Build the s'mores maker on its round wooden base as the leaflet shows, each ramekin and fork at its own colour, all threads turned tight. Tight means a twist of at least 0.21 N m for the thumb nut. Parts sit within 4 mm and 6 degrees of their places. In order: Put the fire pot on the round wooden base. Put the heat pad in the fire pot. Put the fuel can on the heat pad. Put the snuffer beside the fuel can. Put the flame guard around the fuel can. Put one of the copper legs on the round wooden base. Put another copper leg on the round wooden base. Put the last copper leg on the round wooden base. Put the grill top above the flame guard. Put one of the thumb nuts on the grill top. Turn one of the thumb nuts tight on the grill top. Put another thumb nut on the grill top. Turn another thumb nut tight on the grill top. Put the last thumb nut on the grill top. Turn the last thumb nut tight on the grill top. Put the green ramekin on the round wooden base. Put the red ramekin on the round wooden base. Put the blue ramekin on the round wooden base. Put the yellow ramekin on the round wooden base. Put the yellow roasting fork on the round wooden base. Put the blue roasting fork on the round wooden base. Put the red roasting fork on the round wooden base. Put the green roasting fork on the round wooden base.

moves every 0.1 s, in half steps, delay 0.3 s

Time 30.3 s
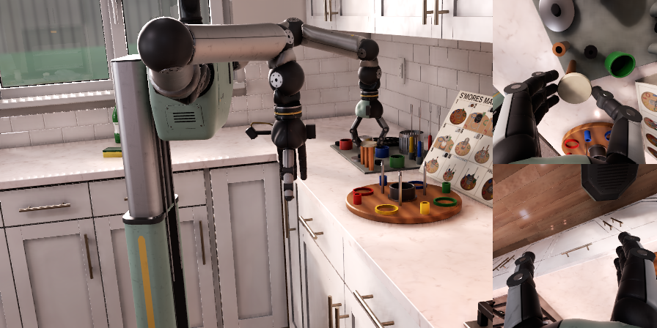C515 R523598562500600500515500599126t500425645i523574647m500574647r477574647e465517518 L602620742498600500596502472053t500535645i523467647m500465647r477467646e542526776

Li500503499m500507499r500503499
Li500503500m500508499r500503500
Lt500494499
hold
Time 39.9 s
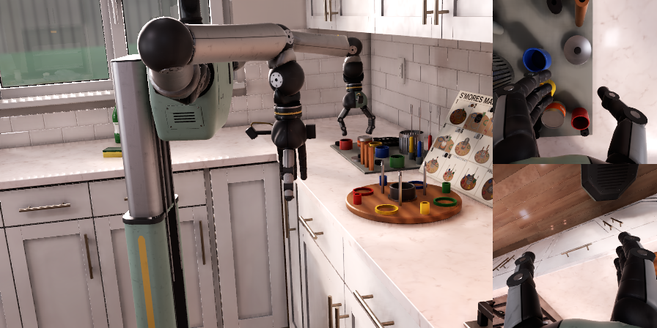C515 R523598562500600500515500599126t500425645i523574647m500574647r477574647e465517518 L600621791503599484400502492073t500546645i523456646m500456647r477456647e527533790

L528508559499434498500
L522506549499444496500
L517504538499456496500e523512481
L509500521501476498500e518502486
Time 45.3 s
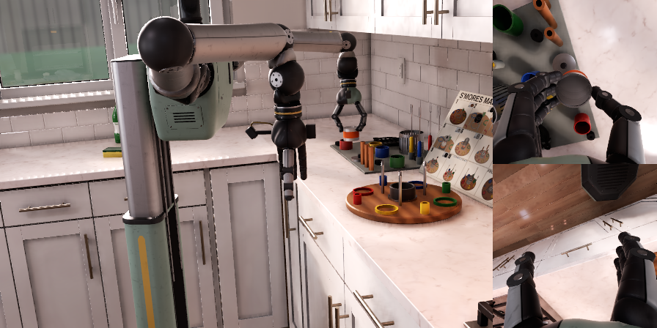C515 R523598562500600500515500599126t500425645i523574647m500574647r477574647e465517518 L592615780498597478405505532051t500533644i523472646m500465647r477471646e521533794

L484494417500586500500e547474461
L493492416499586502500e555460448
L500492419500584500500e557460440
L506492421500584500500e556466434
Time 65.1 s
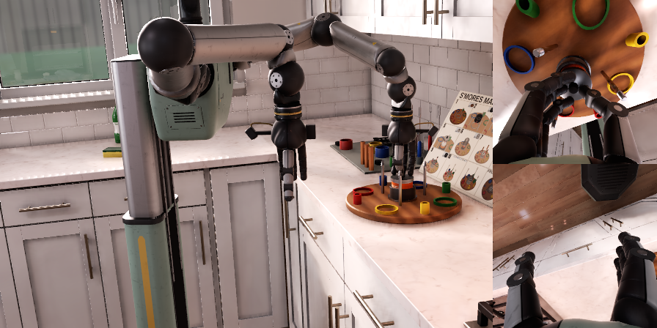C515 R523599562500600500515500599126t500425645i523574647m500574647r477574647e465517518 L606620648501600500459500409019t500517645i523491645m500480647r477491645e562523704

Li500499500
Lt500499500m500503500r500499500
Lm500501500
Lt500496499i500502500m500502500r500502500
Lt500492498i500503499m500503499r500504499
L496496507t500494498r500503499
L489484528499498498500t500507502i500491502m500493501r500491502
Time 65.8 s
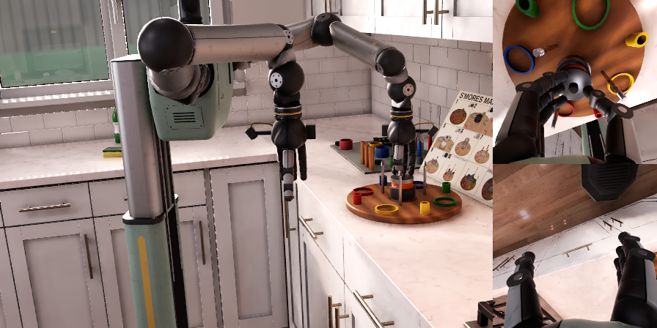C515 R523599562500600500515500599126t500425645i523574647m500574647r477574647e465517518 L606621648501600500459500409027t500522645i523481646m500477647r477481646e562523704

L482470553t500530504i500471503m500473502r500471503
L486466577497496495500t500542502i500466503m500464501r500459501
L496470596496492493500t500536499i500465499m500468499r500466499
L505480607496490493500t500525497i500478497r500479497
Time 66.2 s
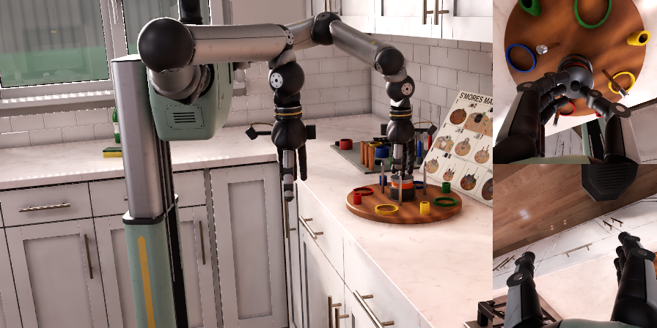C515 R523599561500600500515499599126t500425645i523574647m500574647r477574647e465517518 L605619650502600500459500409022t500517644i523482646m500478646r477482646e562521708

L510488612498490491500t500514498
L512494621498490491500r500496499
L513498623496490491500
L513500623496490491500t500501500i500499500
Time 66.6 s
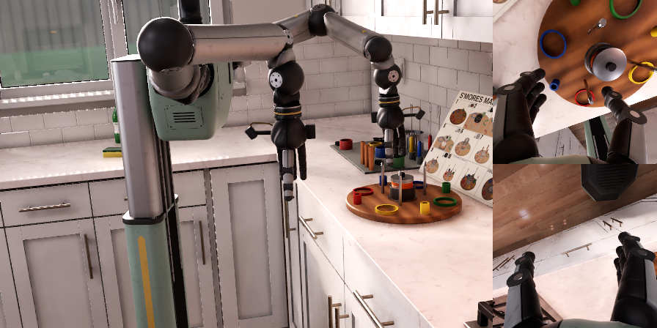C515 R523598562500600500515500599126t500425645i523574647m500574647r477574647e465517518 L604613669507600497464500407097t500556646i523443648m500441647r477443648e561516730

L515504624499490489500e461504587
L517508626499490489500e458508580
L520506623499490489500e456512575
L522508623498490491500e457524571
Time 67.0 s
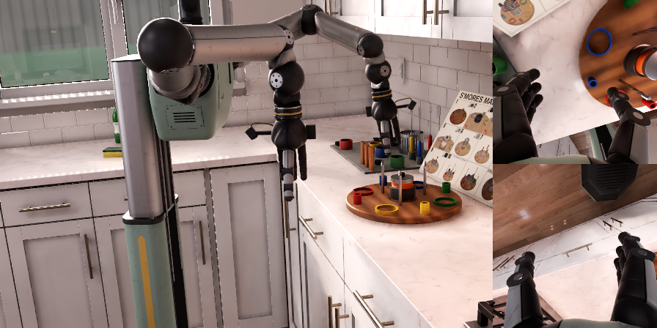C515 R523599562500600500515500599126t500425645i523574647m500574647r477574647e465517518 L608613696514599496471500404106t500563645i523439647m500439647r477439647e554516753

L524506622499488489500e455536569
L524508620499488489500
L527508625499490489500
L532506622501490490500
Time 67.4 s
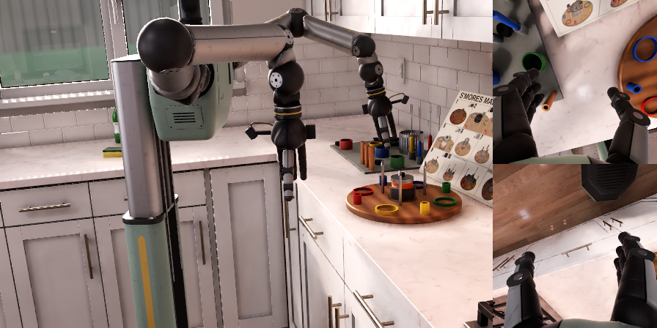C515 R523598562500600500515500599126t500425645i523574647m500574647r477574647e465517518 L613615723522597496479500402107t500563645i523438647m500438647r477439647e544519772

L537506619501488490500
L542504616501486490500
L547504614501486488500
L555502607501486488500
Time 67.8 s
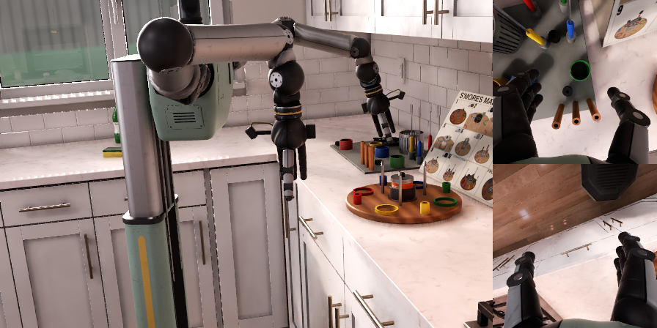C515 R523598562500600500515500599126t500425645i523574647m500574647r477574647e465517518 L620617750530595497487501401107t500563645i523438647m500438647r477439647e534525783

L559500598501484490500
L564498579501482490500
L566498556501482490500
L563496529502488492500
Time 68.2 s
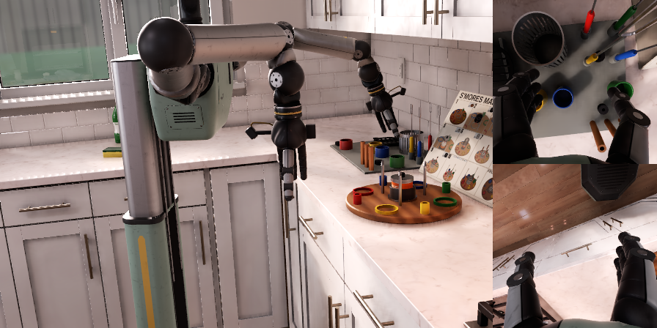C515 R523598562500600500515500599126t500425645i523574647m500574647r477574647e465517518 L631618776537593500497501400107t500563645i523438647m500438647r477439647e533529785

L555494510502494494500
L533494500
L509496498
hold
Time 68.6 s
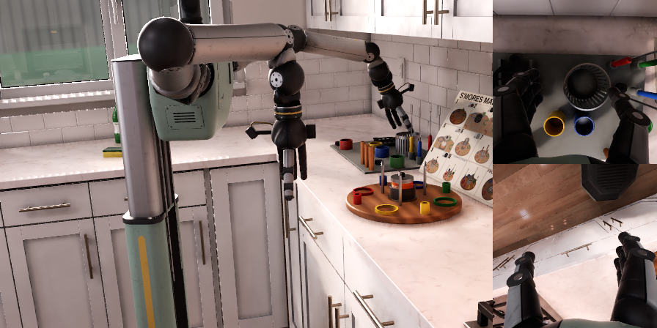C515 R523598562500600500515500599126t500425645i523574647m500574647r477574647e465517518 L646618789542591504509501400107t500563645i523438647m500438647r477439647e542533777

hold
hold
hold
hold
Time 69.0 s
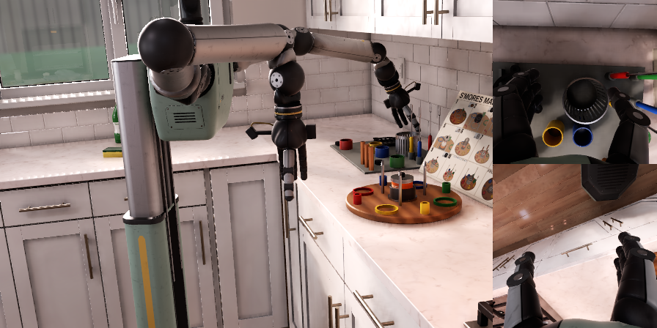C515 R523598562500600500515500599126t500425645i523574647m500574647r477574647e465517518 L650617790543590505510501400107t500563645i523438647m500438647r477439647e546534772

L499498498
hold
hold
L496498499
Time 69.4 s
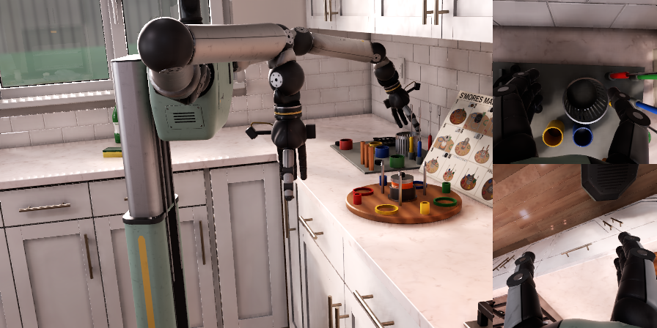C515 R523598562500600500515500599126t500425645i523574647m500574647r477574647e465517518 L650617789543590505510501400107t500563645i523438647m500438647r477439647e546534772

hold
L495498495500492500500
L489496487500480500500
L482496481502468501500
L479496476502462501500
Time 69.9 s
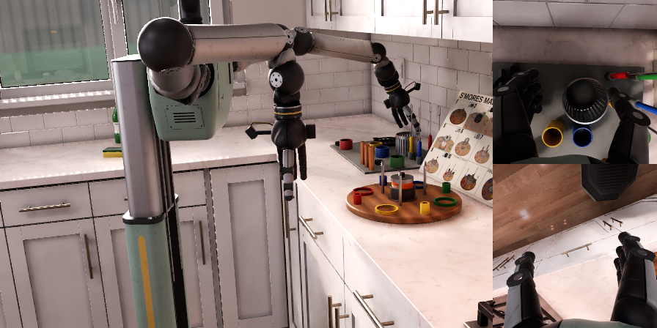C515 R523598562500600500515500599126t500425645i523574647m500574647r477574647e465517518 L650618789543590506511501401107t500563645i523438647m500438647r477439647e546534772

L479496476500462500500e507488489
L481496478500466500500e510488486
L486496484500476500500e509496488
L492498492500490500500e508504492
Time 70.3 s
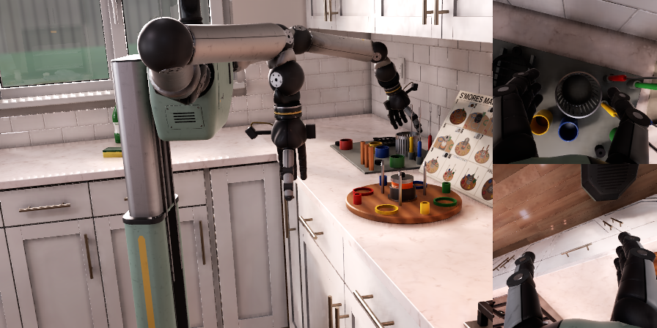C515 R523598562500600500515500599126t500425645i523574647m500574647r477574647e465517518 L647617785541590516534501406107t500563645i523438647m500438647r477439647e545533773

hold
L498498501500500500500
hold
hold
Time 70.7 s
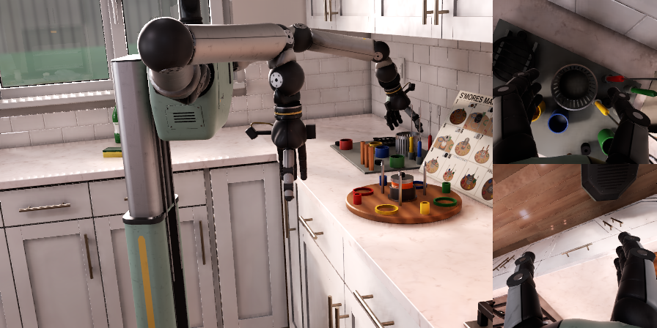C515 R523598562500600500515500599126t500425645i523574647m500574647r477574647e465517518 L645617783538590522547501412107t500563645i523438647m500438647r477439647e546531772

L499510498
L498522499
L498528499
L498528499
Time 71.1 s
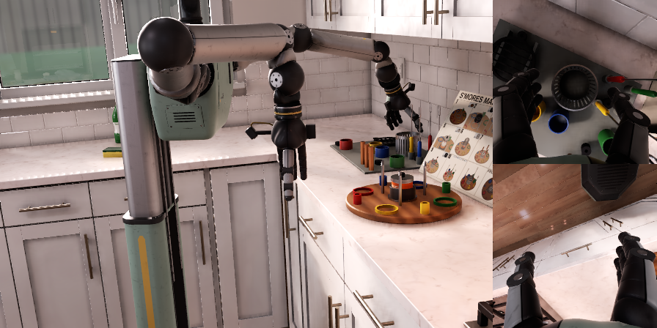C515 R523598562500600500515500599126t500425645i523574647m500574647r477574647e465517518 L645617783538590522547501412107t500563645i523438647m500438647r477439647e546531772

L496526499
L498518501
L498510501
hold
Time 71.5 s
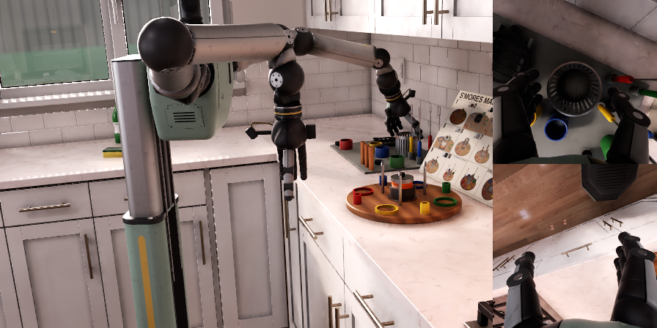C515 R523598562500600500515500599126t500425645i523574647m500574647r477574647e465517518 L645624783538590522547502412107t500563645i523438647m500438647r477439647e547534771

hold
hold
hold
hold
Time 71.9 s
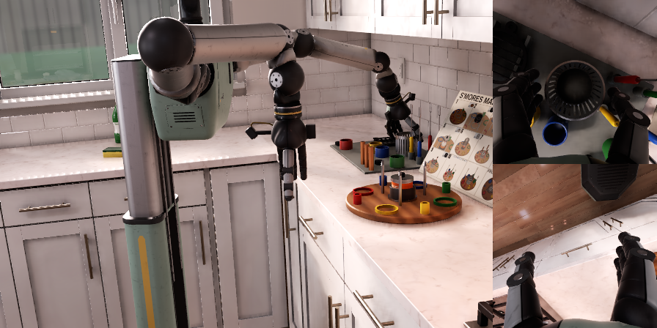C515 R523598562500600500515500599126t500425645i523574647m500574647r477574647e465517518 L645626783538590522547501412107t500563645i523438647m500438647r477439647e547536771

hold
L496496501
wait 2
L498498499
Lt500498500i500502500m500501500r500502500
Lt500495500i500505500m500505500r500505500
Lt500491500i500509500m500508500r500508500
Lt500489500i500510500m500510500r500510500
Li500510500m500511500r500510500
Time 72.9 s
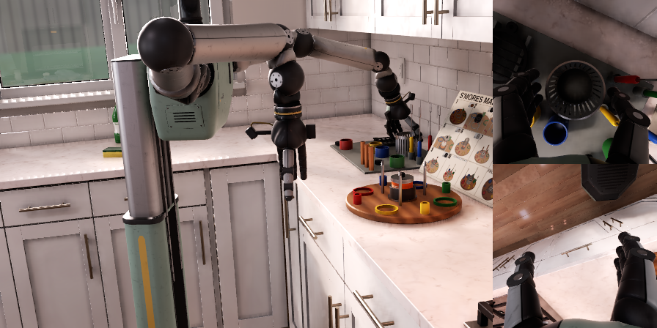C515 R523598562500600500515500599126t500425645i523574647m500574647r477574647e465517518 L645626783538590522547501412105t500562645i523439647m500439647r477440647e547536771

Lt500494500i500505500m500505500r500505500
Lt500506500i500501500m500500499r500501500
Lt500501500i500501500m500502500r500501500
Lt500494500i500504500m500506500r500504500
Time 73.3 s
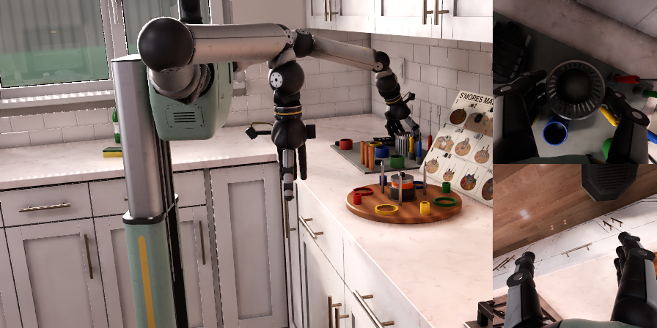C515 R523598562500600500515500599126t500425645i523574647m500574647r477574647e465517518 L645626783538590522547501412087t500554645i523450647m500449647r477451647e547536771

Lt500488501i500506501m500508501r500506501
hold
Lt500486500i500509500m500512500r500509500
hold
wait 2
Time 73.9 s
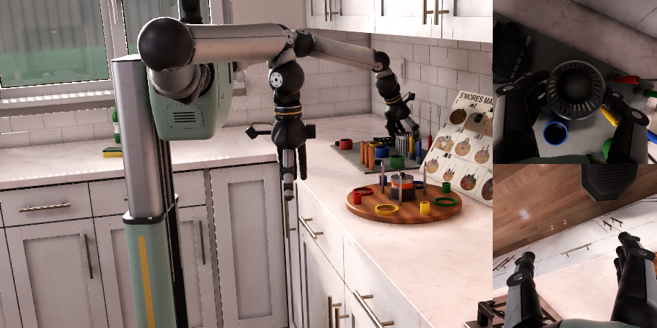C515 R523598562500600500515500599126t500425645i523574647m500574647r477574647e465517518 L645626783538590522547501412086t500553646i523453647m500449647r477453647e547536771

Li500506500m500510500r500506500
Lt500488500
L495494503t500489500i500505500m500509500r500505500
L488474522499504496500t500490500i500504500m500508500
L476452537498510491500t500491500r500504499
L456438519499516489500m500507500
L440432486499522489500t500491500
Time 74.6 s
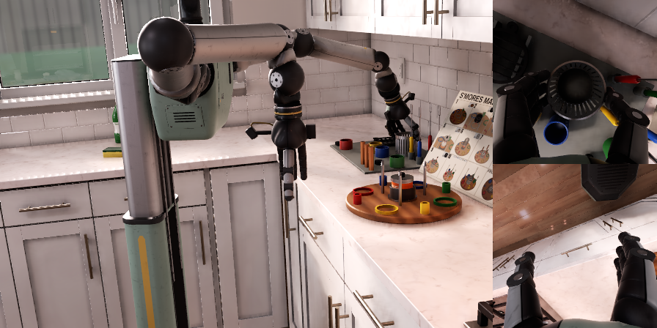C515 R523599562500600500515500599126t500425645i523574647m500574647r477574647e465517518 L645625783538590521547501412086t500554645i523455647m500451647r477455647e547536771

L431434449498524491500t500492500i500503499r500503500
L430438420499526496500
L439448399498528499500m500506500
L449458387499528502500t500493500i500502500
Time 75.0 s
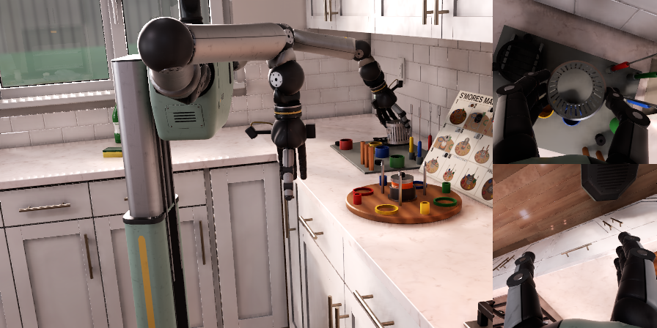C515 R523598562500600500515500599126t500425645i523574647m500574647r477574647e465517518 L635612785547587515535497406086t500554645i523455647m500451646r477455646e532530786

L458466382499528502500e503480495
L468470378499528502500r500502500
L476474376501528504500m500505500
L481478375501528504500
